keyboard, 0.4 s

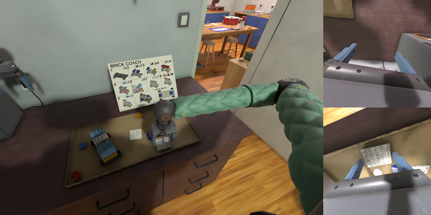R 11 576 396, 0 100 0, -96 0 -29, 84. L -654 345 505, 0 100 0, -98 0 -21, 110. Camera 607, 0 66 75, 100 0 0

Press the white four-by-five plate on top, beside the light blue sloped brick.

R> f4 x9
